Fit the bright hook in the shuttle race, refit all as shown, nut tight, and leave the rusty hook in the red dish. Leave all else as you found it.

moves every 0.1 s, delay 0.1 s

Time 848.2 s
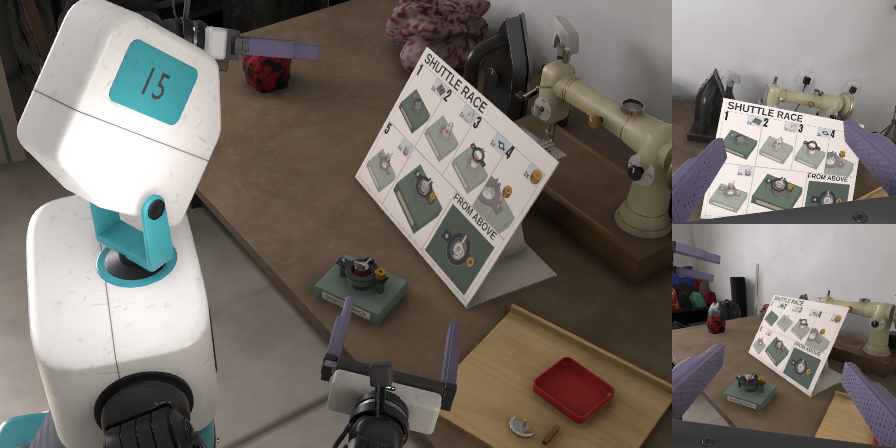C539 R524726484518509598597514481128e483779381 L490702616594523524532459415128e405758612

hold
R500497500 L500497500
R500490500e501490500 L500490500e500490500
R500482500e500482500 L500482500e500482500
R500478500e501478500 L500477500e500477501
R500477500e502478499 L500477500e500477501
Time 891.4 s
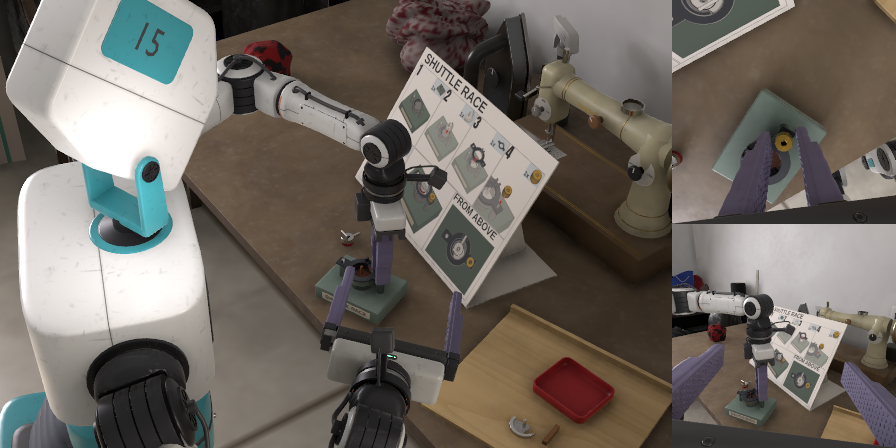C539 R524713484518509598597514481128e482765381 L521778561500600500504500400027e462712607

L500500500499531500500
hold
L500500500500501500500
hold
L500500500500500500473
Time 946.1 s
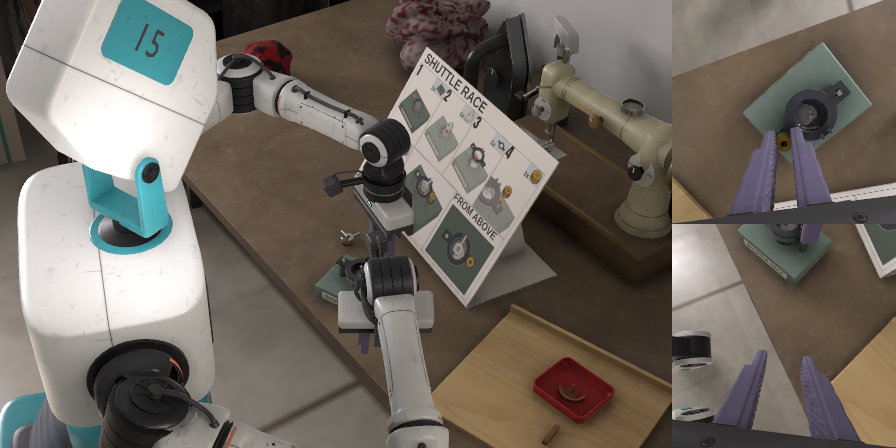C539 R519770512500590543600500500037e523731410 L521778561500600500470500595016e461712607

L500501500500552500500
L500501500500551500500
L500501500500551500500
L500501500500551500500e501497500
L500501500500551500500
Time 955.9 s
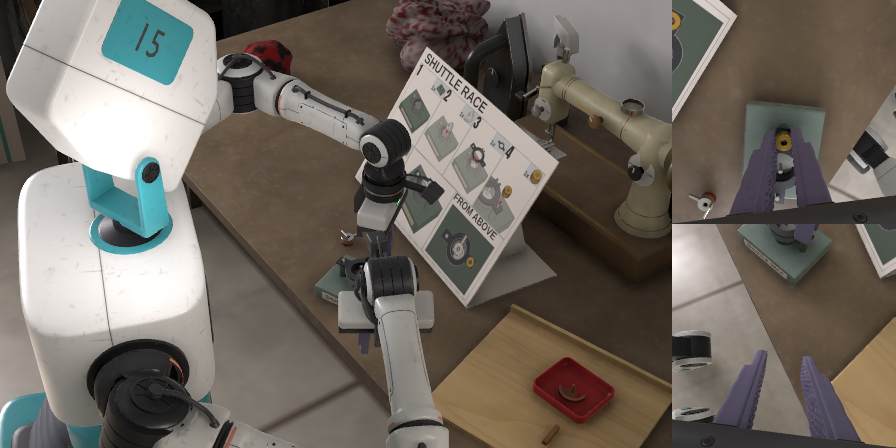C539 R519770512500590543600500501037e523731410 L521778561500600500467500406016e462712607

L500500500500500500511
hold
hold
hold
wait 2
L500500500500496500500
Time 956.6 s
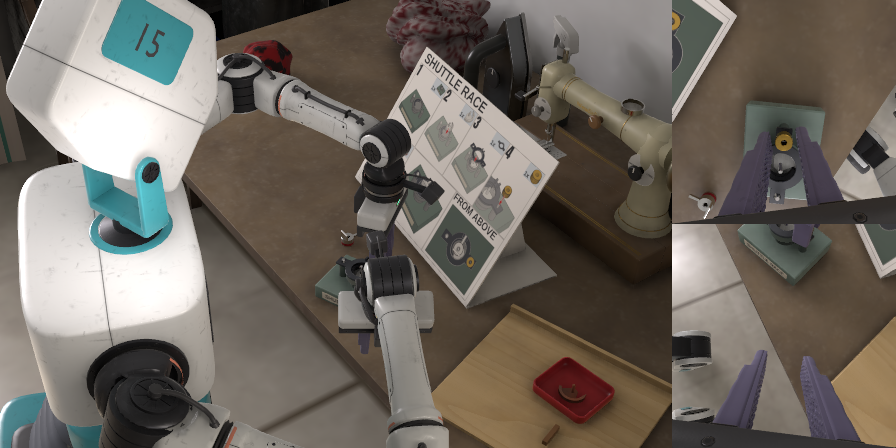C539 R519770512500590543600500501037e523731410 L521778561500600500466500406027e462712607

L500500500500489500500
L500500500500476500500
L500500500500460500500
L500500500500450500500e500497501
L500500500500447500500
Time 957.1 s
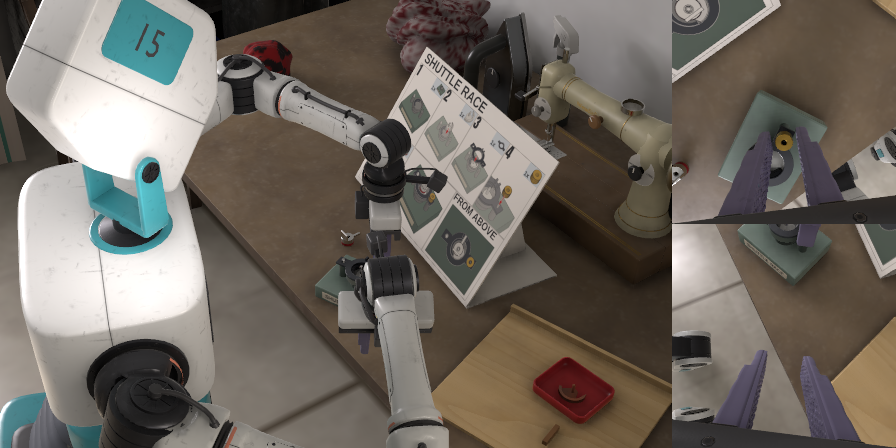C539 R519770512500590543600500501037e523731410 L521778561500600500513500401027e462713607

L500500500500446500500
L500500500500446500500
L500500500501446500500e501498500
L500500500500446500500
L500500500500447500500
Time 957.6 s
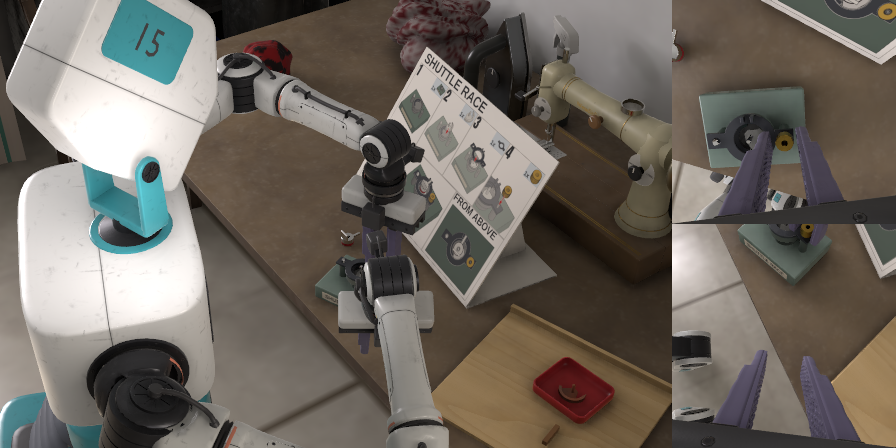C539 R519770512500590543600500501037e523731410 L521778561500600500592500460027e462712607

L500500500500447500500
L500500500500446500500e502498499
L500500500500446500500
L500500500500446500500
L500500500500446500500
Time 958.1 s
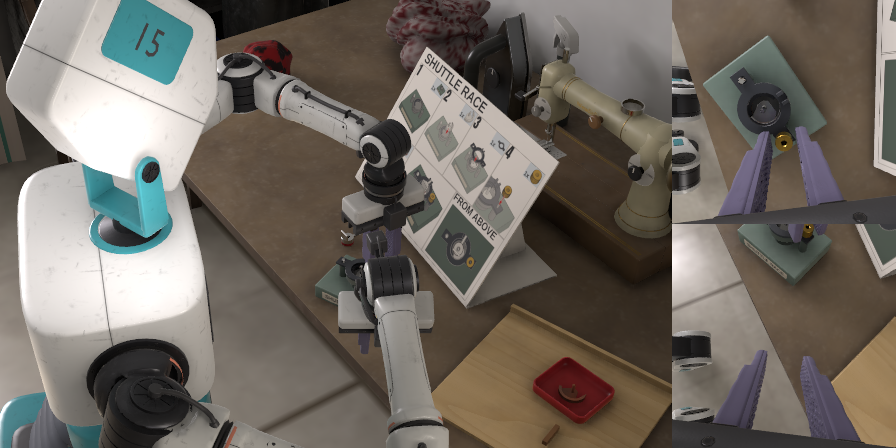C539 R519770512500590543600500501037e523730410 L521778561500600500581500558027e462712607

L500500500500446500500e501498500
L500500500500446500500
L500500500499447500500
L500500500499447500500
L500500500500446500500e500497501
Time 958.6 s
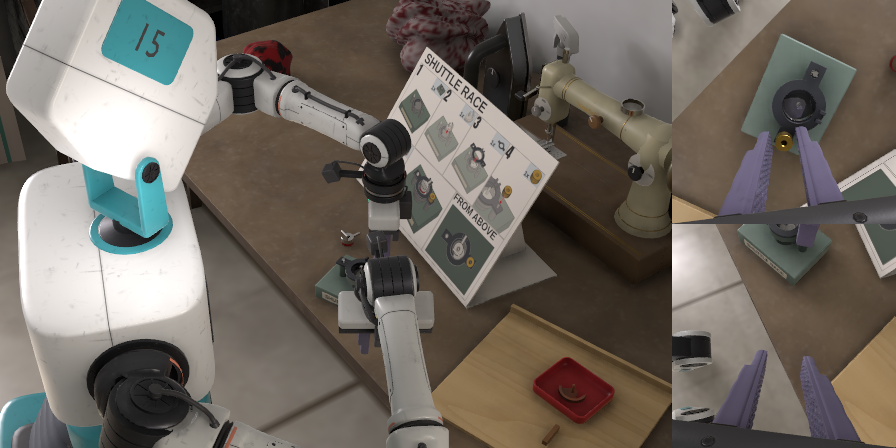C539 R519770512500590543600500500037e523731410 L521778561500600500492500600027e462712607

L500500500500446500500
L500500500500446500500
L500501500500446500500
L500500500500446500500e500498501
L500500500499447500500
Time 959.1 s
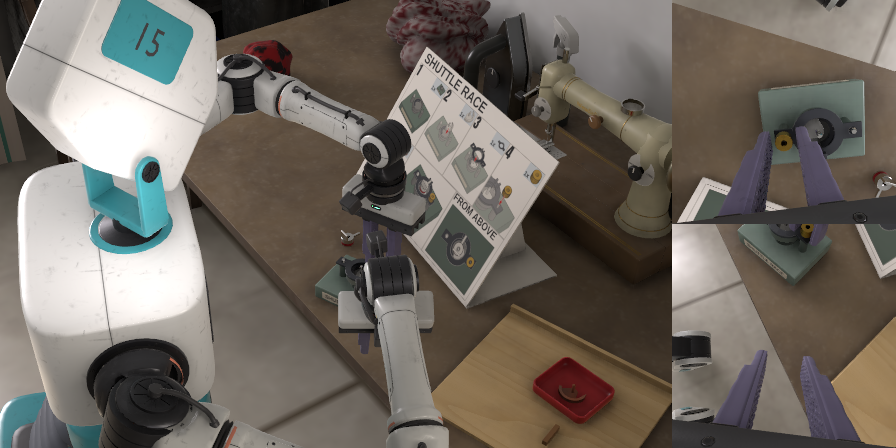C539 R519770512500590543600500501037e523730410 L521778561500600500410500544027e462712607

L500500500499447500500
L500500500500446500500
L500500500500458500500
L500500500500480500500
L500500500
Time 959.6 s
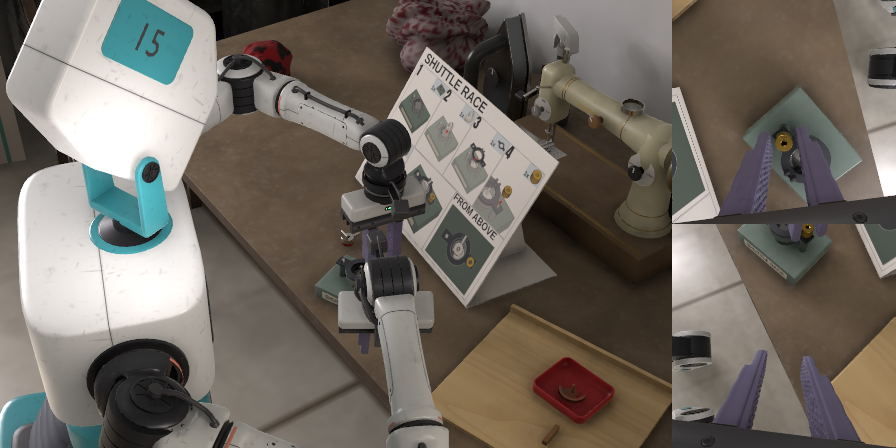C539 R519770512500590543600500501037e523730410 L521778561500600500409500458027e462713607

hold
hold
L500500500500501500473
hold
hold
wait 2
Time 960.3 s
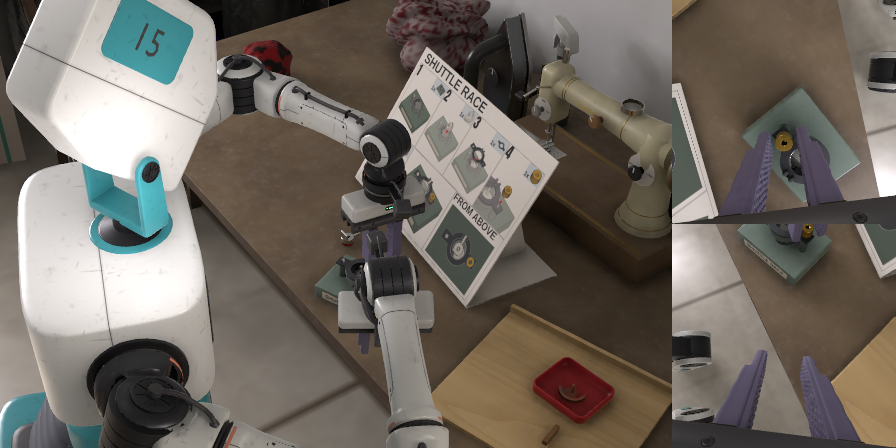C539 R519770512500590543600500501037e523730410 L521778561500600500409500457027e462713607

hold
L500500500500504500500
L500500500500511500500e501496500
L500500500500524500500
L500500500500540500500
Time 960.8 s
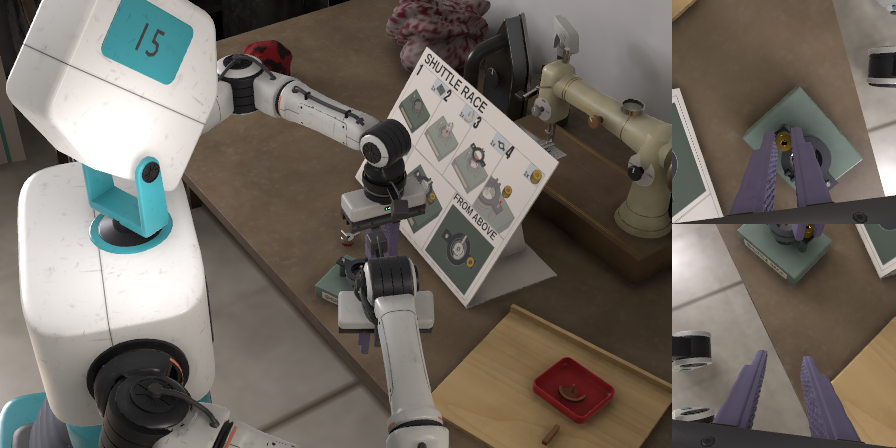C539 R519770512500590543600500501037e523731410 L521778561500600500406500465016e462712607

L500500500500550500500
L500500500500553500500e500498501
L500500500500554500500
L500500500500554500500
L500500500500554500500
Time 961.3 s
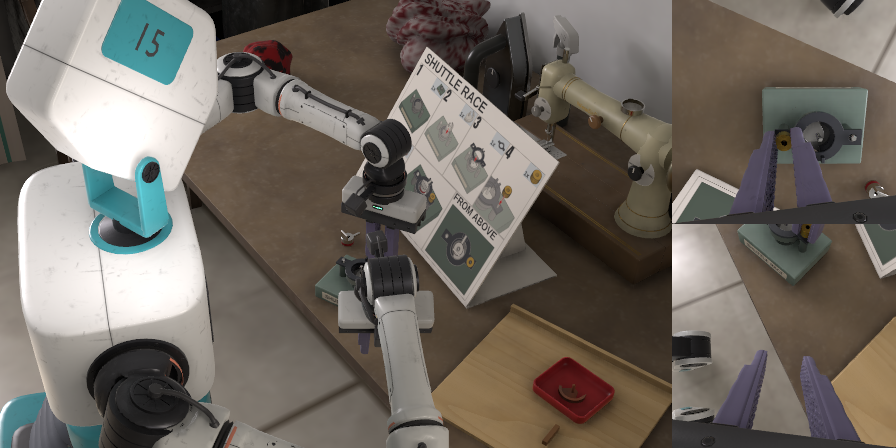C539 R519770512500590543600500501037e523730410 L521778561500600500415500552016e462712607

L500500500500554500500e500498501
L500500500500554500500
L500500500500554500500
L500500500500554500500
L500500500500553500500e501498500
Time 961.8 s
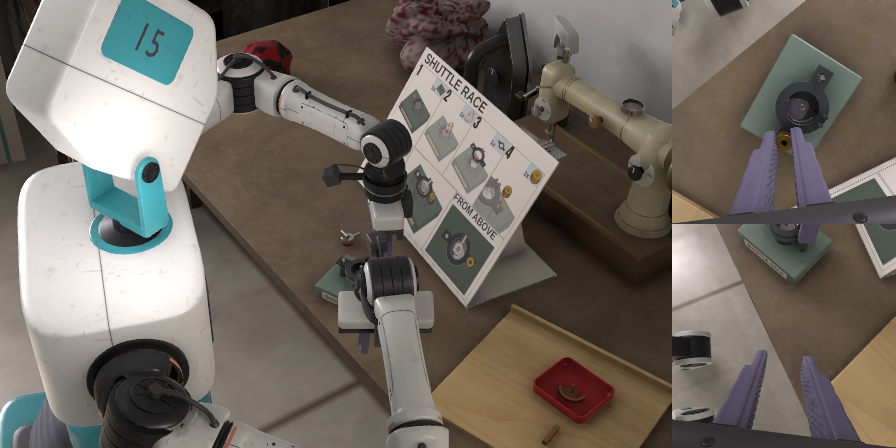C539 R519770512500590543600500501037e523731410 L521778561500600500502500600016e462712607

L500500500500553500500
L500500500500554500500
L500500500500554500500
L500500500500554500500e501498500
L500500500500554500500
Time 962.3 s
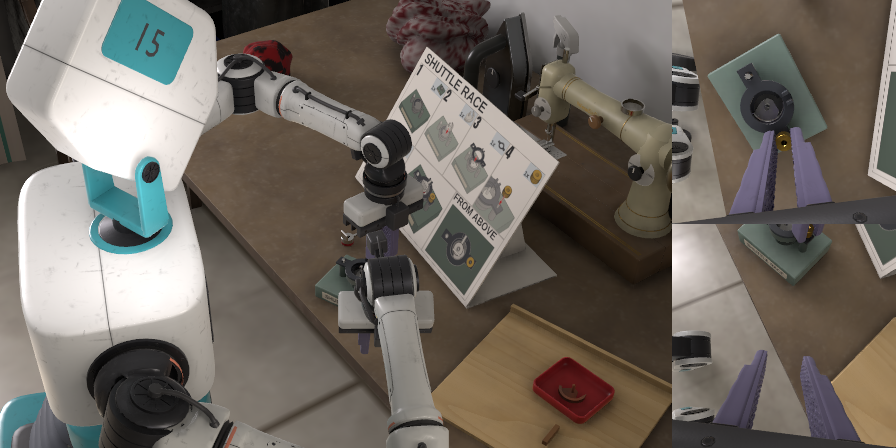C539 R519770512500590543600500501037e523731410 L521778561500600500586500550016e462712607

L500500500500554500500
L500500500500554500500
L500500500500554500500e501498500
L500500500500554500500
L500500500500553500500
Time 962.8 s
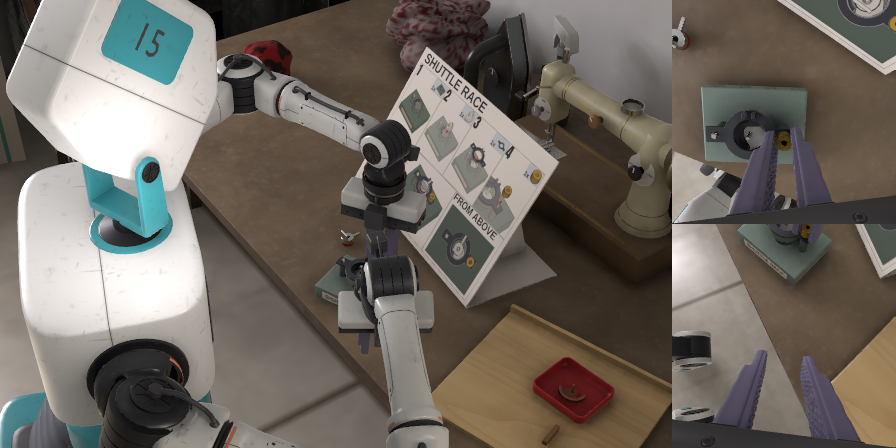C539 R519770512500590543600500501037e523731410 L521778561500600500587500451016e462712607

L500500500500553500500
L500500500500554500500e501498500
L500500500500554500500
L500500500500554500500
L500500500500542500500
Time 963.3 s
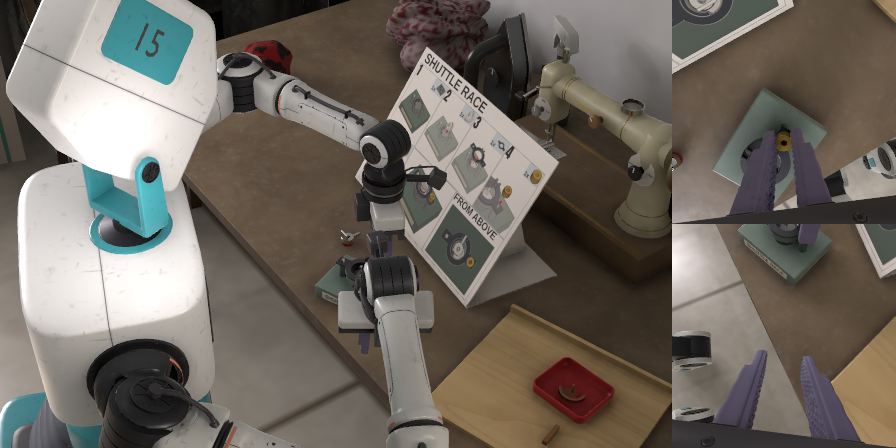C539 R519770512500590543600500501037e523731410 L521778561500600500503500400016e462712607

L500500500500520500500
hold
hold
L500500500500499500511
hold
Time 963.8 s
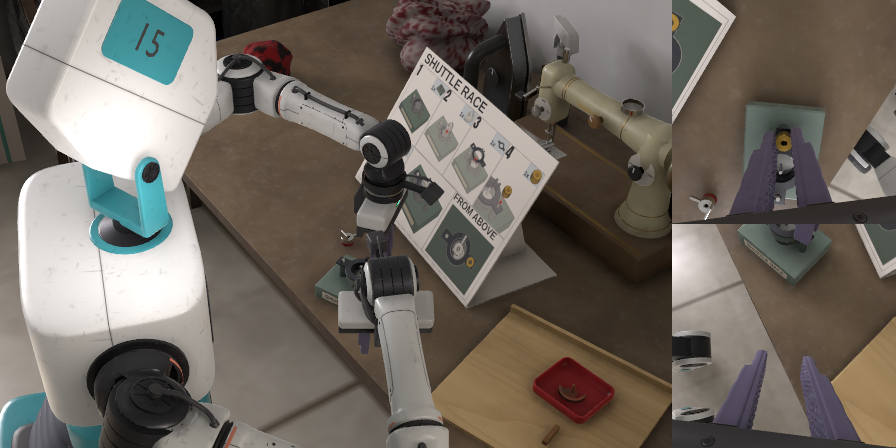C539 R519770512500590543600500501037e523731410 L521778561500600500466500406016e462712607

L500500500500500500500
hold
hold
hold
L500500500500499500500
L500500500500493500500
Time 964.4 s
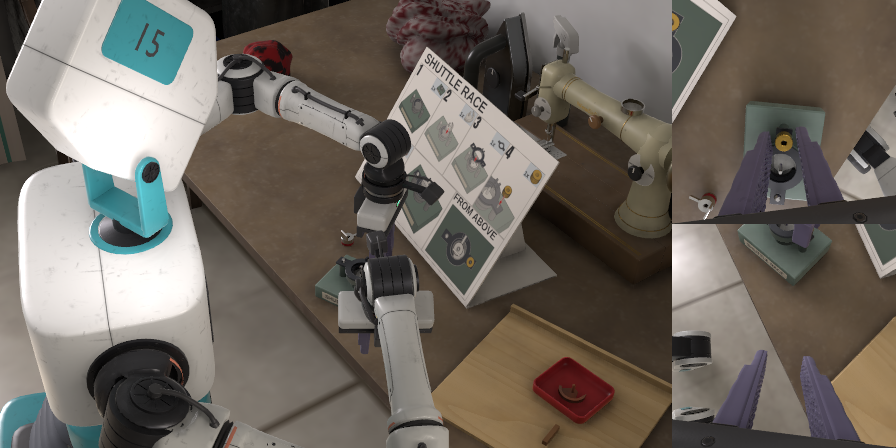C539 R519770512500590543600500501037e523731410 L521778561500600500466500406027e462712607

L500500500500484500500
L500500500500468500500e501497500
L500500500500453500500
L500500500500447500500
L500500500500446500500
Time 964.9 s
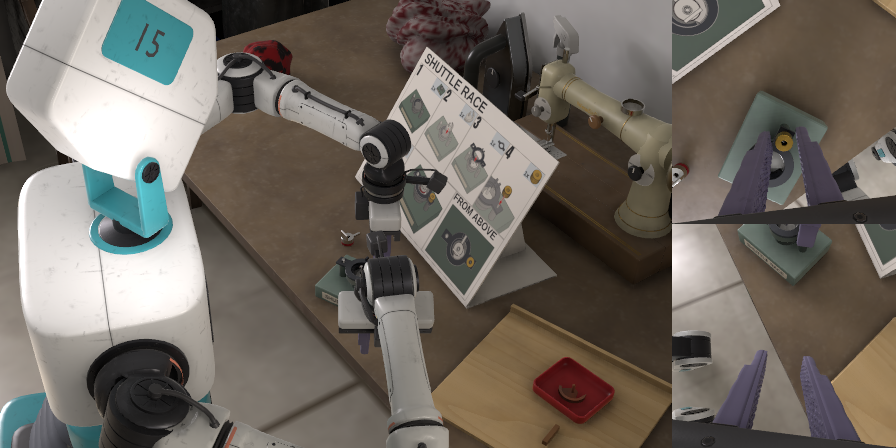C539 R519770512500590543600500501037e523731410 L521778561500600500513500401027e462712607

L500500500500446500500e500497501
L500500500500446500500
L500500500500446500500
L500500500500447500500
L500500500500447500500
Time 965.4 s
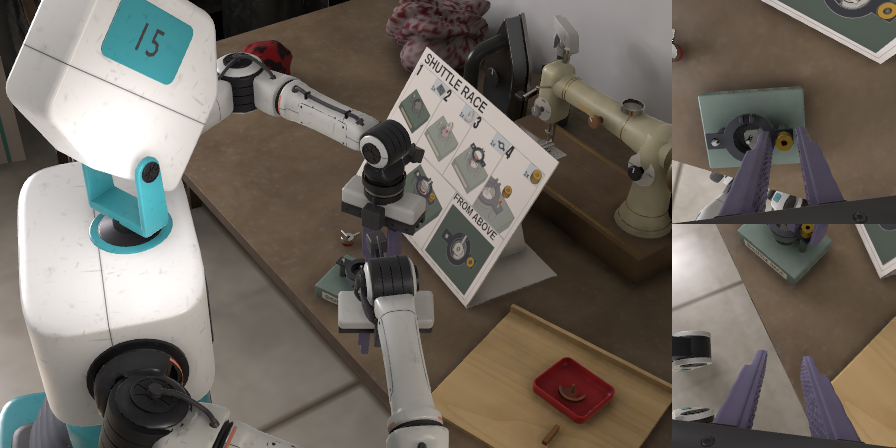C539 R519770512500590543600500501037e523730410 L521778561500600500592500460027e462712607

L500500500500446500500e500497501
L500500500500446500500
L500500500500446501500
L500500500500446501500
L500500500500446500500e499499501
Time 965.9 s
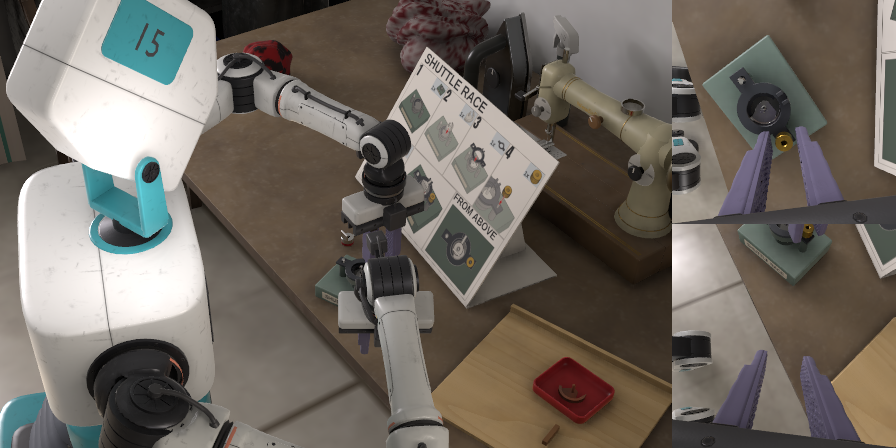C539 R519770512500590543600500501037e523731410 L521778561500600500581500558027e462712607

L500500500500447500500
L500500500500447500500
L500500500500446500500
L499500500500446500500e499498501
L500500500500446500500
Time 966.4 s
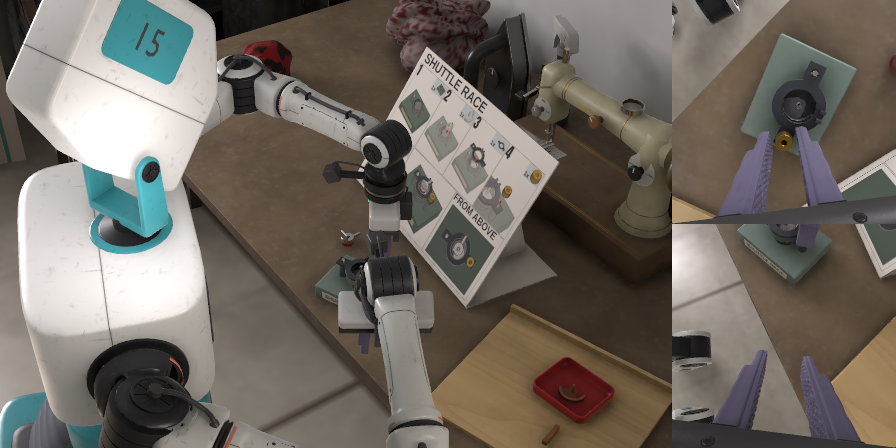C539 R519770512500590543600500501037e523730410 L521778561500600500492500600027e462713607

L500500500500446500500
L500500500500446500500
L500500500500447500500e499499501
L500500500500447500500
L500500500500446500500
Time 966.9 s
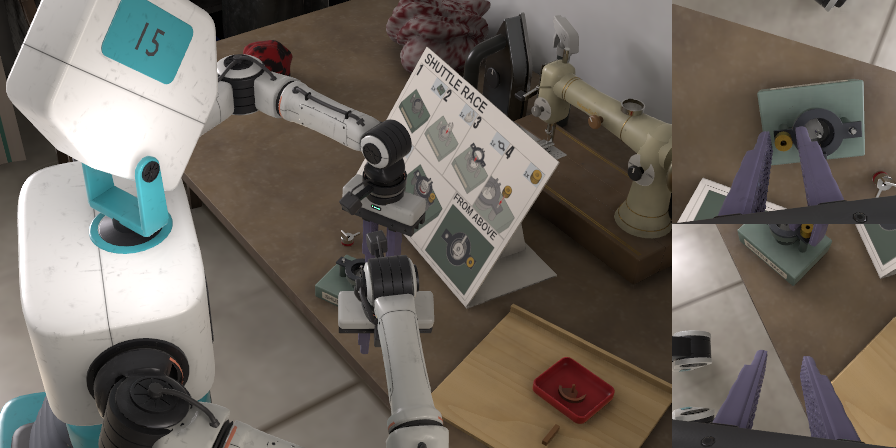C539 R519770512500590543600500501037e523730410 L521778561500600500410500544027e462712607

L500500500500446499500e499498501
L500500500500450499500
L500500500500469500500
hold
L500500500500499500500
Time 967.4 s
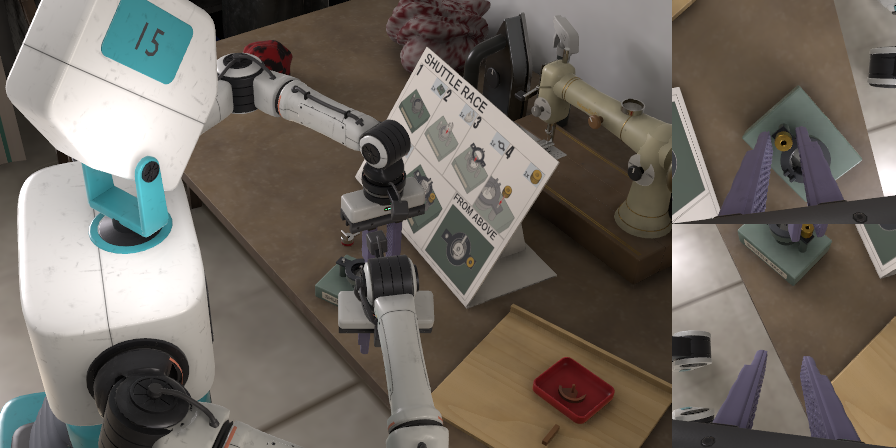C539 R519770512500590543600500501037e523730410 L521778561500600500409500459027e462712607

hold
L500500500500500500473
hold
hold
hold
hold
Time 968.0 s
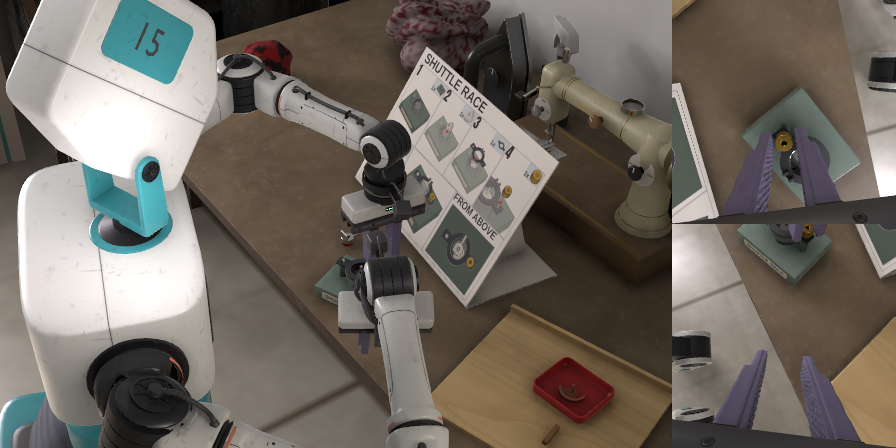C539 R519770512500590543600500501037e523730410 L521778561500600500409500457016e462712607

hold
L500500500500501500500
L500500500500507500500
L500500500500516500500
L500500500500532500500
L500500500500546500500
